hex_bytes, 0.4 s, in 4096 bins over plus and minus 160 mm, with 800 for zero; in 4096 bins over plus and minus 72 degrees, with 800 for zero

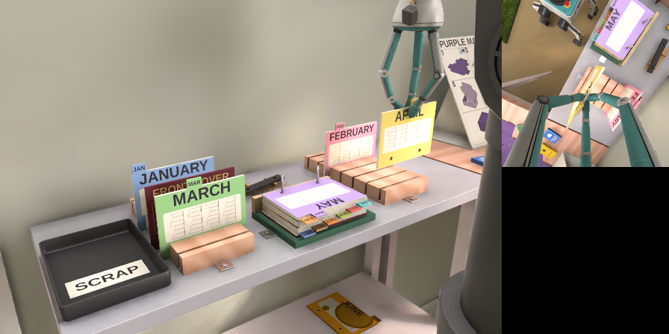R 285 193 791, 0 100 0, -52 0 85, 0, tips 0 -8 199, 4 3 199, -4 3 199. Base. Camera 1144, -1 35 94, 100 2 0

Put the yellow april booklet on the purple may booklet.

8A98225068178D788DDFF800800800800800800800800800800800800
